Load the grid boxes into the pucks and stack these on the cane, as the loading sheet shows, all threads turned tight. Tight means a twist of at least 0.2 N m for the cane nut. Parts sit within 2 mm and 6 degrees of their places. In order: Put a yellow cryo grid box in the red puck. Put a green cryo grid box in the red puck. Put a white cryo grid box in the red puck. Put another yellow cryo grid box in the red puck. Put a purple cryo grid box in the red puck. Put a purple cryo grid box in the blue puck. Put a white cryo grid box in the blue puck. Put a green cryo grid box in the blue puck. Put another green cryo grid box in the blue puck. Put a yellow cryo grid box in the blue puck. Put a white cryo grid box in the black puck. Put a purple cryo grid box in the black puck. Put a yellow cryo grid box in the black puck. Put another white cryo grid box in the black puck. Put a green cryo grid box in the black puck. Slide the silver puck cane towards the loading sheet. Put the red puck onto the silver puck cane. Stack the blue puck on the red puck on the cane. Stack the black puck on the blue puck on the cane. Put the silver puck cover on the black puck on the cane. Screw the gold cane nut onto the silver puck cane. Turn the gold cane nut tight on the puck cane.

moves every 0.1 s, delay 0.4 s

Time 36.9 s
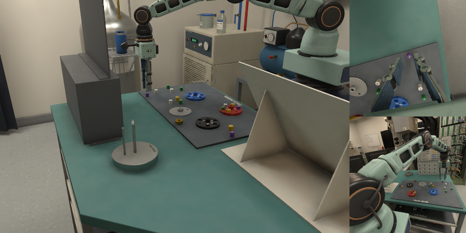C525 R469604559500600500460500592029e554509555

R499516503
R499513501500500500478
R500508500
R500504500
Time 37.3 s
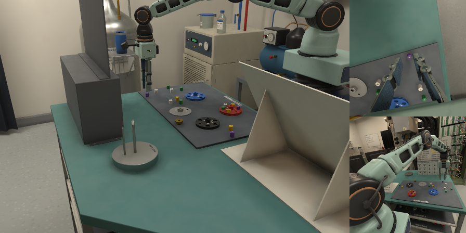C525 R469606560500600500460500592029e553511555

hold
hold
R500491500
R503482500500498500500
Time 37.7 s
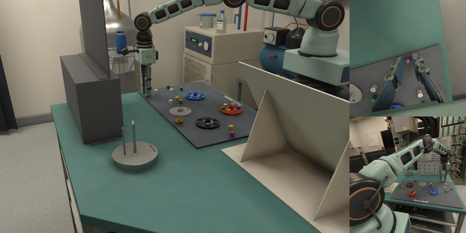C525 R469610560500600500461500592018e553514555

R516476498500495500500
R531477496500493500500
R543484494500491500500
R549493494500491499500
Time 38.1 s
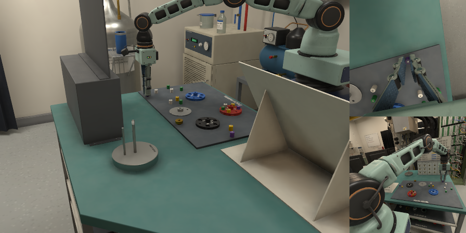C525 R469609560500600500461500592012e553513555

R551500494500491498500
R552501493500491498500
R550502493500491498500
R547503494500491498500
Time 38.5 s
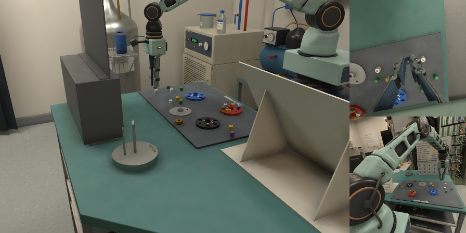C525 R480600559498600500451499587012e561492553

R535506496500491499500
R523508497500491499500
R510506499
R503503500
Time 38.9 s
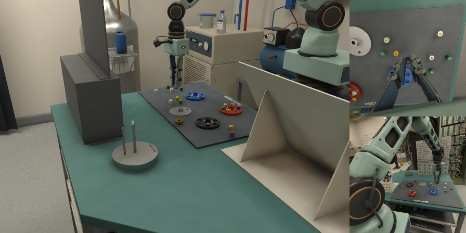C525 R505600555499600500438500579012e574473552

hold
hold
R499506500
R498512501
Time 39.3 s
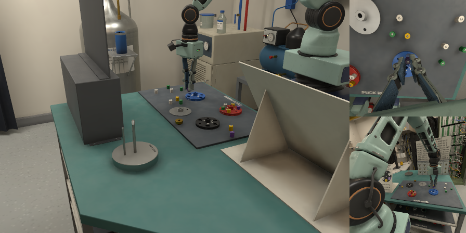C525 R513603554500600500431500572012e576471552

R498514501
R499511500
R500508500
R500505500500500501510
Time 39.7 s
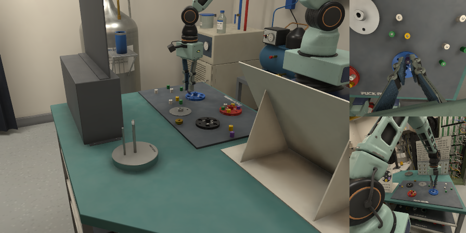C525 R513605554500600500431500573012e576471552

R500503500500500500508
hold
hold
hold
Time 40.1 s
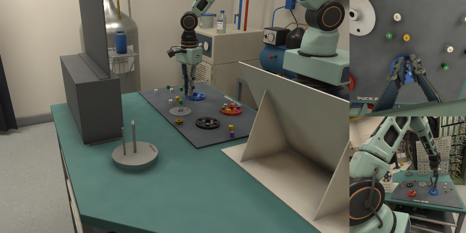C525 R513609555500600500431500573014e573474553

hold
R500491500500499500500
R498482502500497500508
R491479510500491500500
R483483518500485500500
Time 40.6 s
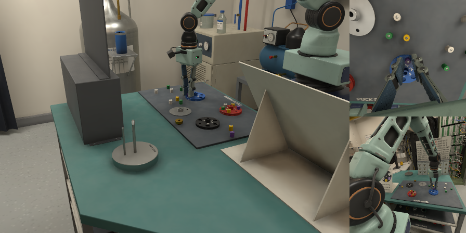C525 R513610555500600500431500573021e573475553

R476490525500482500500
R473496528500482500500
R473502528500482500500
R476505524500482500500
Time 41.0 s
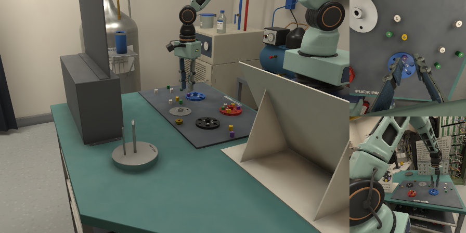C525 R510603557500600500425500566029e575472554

R483507517500481500500
R491508510500483501500
R496505504501490501500
hold
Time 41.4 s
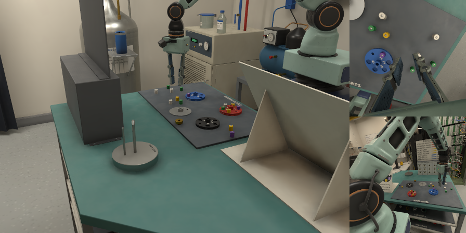C525 R499601569500600500410501543029e570478563

R500500499500499500500
hold
hold
R499507500
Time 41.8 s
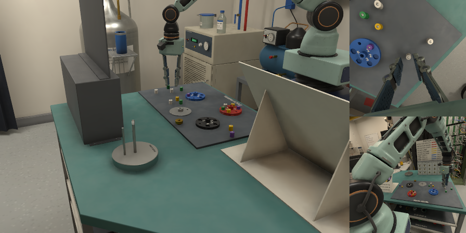C525 R495604573500600500403500524029e567483567

R498513501
R499515501
R500512501500500500479
R500507500
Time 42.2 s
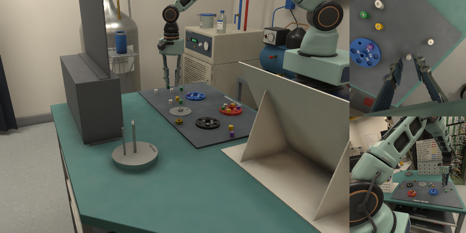C525 R495605573500600500403500524029e566483567

R499504500
hold
hold
hold
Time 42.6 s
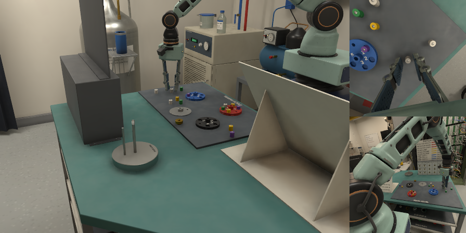C525 R495610573501600500403501524021e565486568

R500500500500500500495
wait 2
R500492500500499500500
R502484499500497500500
R509477495500492500500
R517477490500487500500
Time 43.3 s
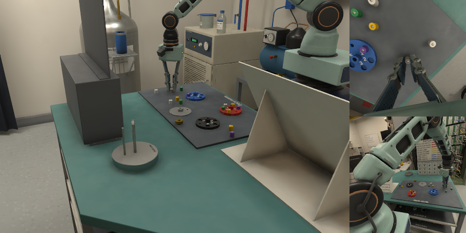C525 R495610573500600500403500524013e564487568

R526485486500484500500
R531494483500483499500
R532500482500483499500
R528503484500483499500
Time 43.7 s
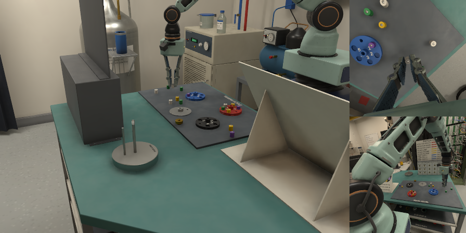C525 R497603571500600500401500515013e567482568

R521506488500483499500
R512508494500484499500
R505505497499491500500
R501502500499497500500
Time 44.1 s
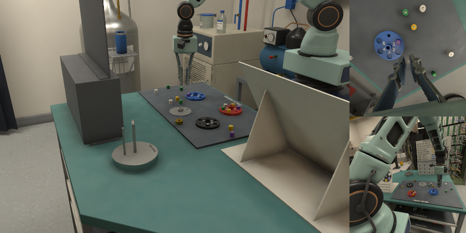C525 R510601564500600500401500490013e575472567

R500500500
hold
R500501500
R500506500
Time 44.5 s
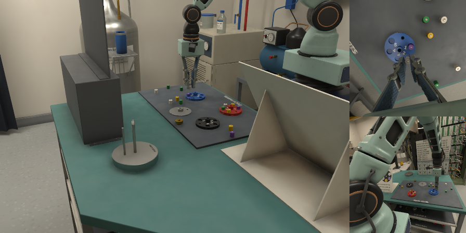C525 R515603562500600500404500472013e577470567

R500511500
R500512500
R500510500
R500507500
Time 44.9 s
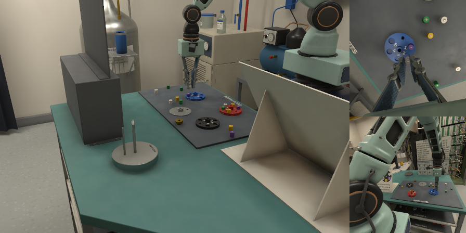C525 R515604562500600500404500472013e577471567

R500506500500500500510
R500503500500500500508e498501495
R500501500e499500495
Re500500498
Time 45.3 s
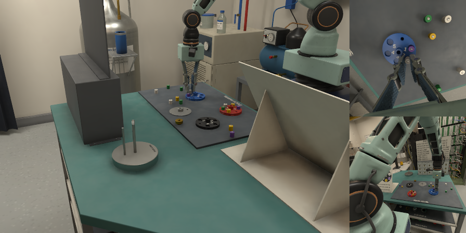C525 R515608562500600500404500472013e575473567

hold
hold
hold
R500490500500501500500
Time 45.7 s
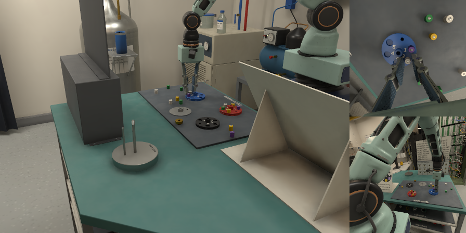C525 R515609562500600500404500472021e574474566

R499481503500504500508
R493479513500510500500
R487483525500516500500
R483492533500519500500
R483501533500519500500
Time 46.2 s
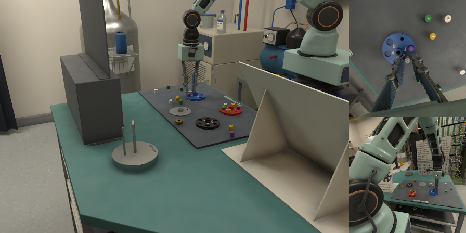C525 R515605562500600500403500474021e576471566

R488507523500519500500
R493509514501518500500
R497506505501511500500
R499502501
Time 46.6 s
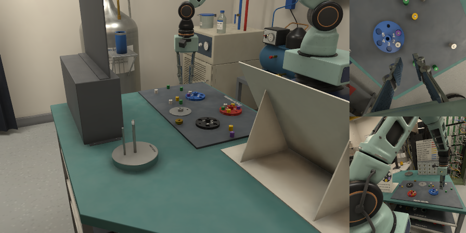C525 R509601573500600500400500497029e576472569

hold
R500500500500500501500
hold
R500500500
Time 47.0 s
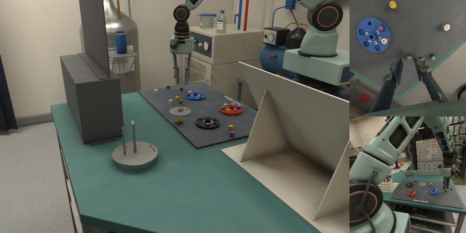C525 R506604578501600500401501517029e572476570

R500501500
R499507501
R498513502
R498515501
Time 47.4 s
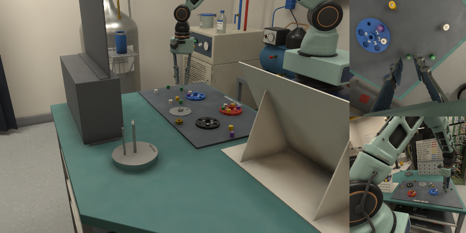C525 R506604578500600500402500517029e573476570

R500512500500500500479
R500507500
R500503500
hold
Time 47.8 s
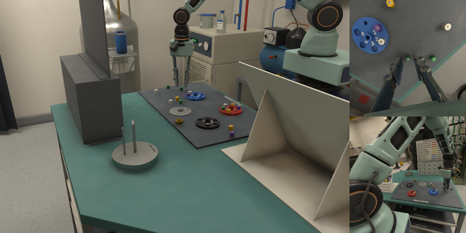C525 R506608579500600500402500517029e570479570

R500501500
hold
R500501500500500500495
hold
